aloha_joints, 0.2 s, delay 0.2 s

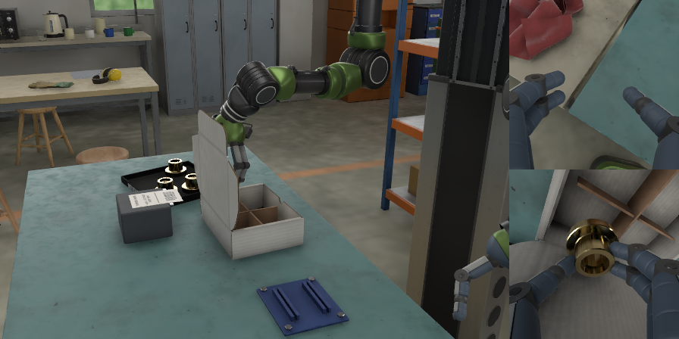R joints 0 -7 104 -31 -72 -101, 497 -253 116, 24 14 -96, -34 94 5, 32, tips 0 -25 145, 12 24 147, -12 23 146. L joints 43 -9 92 59 -82 32, 478 387 99, 69 9 -71, 16 -99 4, 62, tips 0 40 145, 12 -39 147, -12 -39 147. Torso joints 816. Base. Camera 1099 670 562, -56 -75 -36, -80 60 -1
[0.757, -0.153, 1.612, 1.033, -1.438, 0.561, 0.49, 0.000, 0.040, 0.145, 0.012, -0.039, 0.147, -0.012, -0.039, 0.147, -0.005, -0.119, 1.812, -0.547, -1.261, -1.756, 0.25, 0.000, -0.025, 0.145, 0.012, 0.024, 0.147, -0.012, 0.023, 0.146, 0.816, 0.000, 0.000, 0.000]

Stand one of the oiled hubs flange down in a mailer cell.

[0.757, -0.153, 1.612, 1.033, -1.439, 0.561, 0.49, 0.000, 0.040, 0.146, 0.012, -0.039, 0.147, -0.012, -0.039, 0.147, -0.003, -0.117, 1.737, -0.559, -1.196, -1.717, 0.13, 0.000, 0.003, 0.133, 0.012, 0.000, 0.138, -0.012, 0.001, 0.138, 0.816, 0.000, 0.000, 0.000]
